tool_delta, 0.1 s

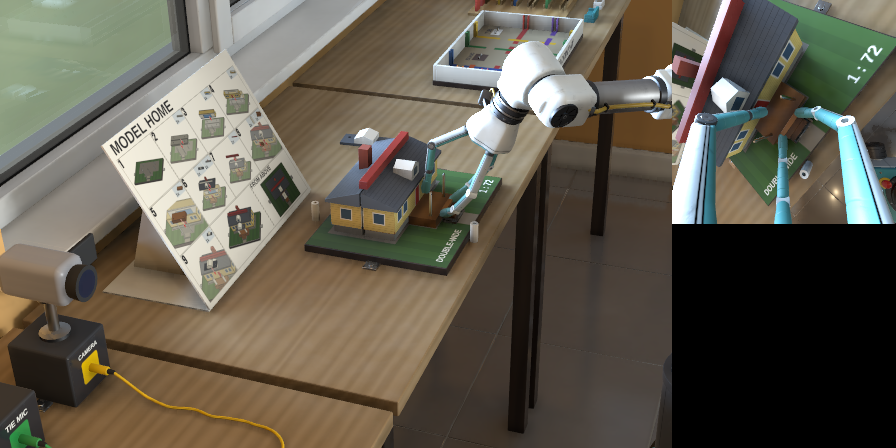R 150 905 1706, -46 87 20, 81 50 -31, 47, tips 0 -35 199, 24 12 202, -24 12 202. Base. Camera 1750, -2 48 87, 100 4 0

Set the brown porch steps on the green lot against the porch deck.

R500503505500500500485i490498498m509499498
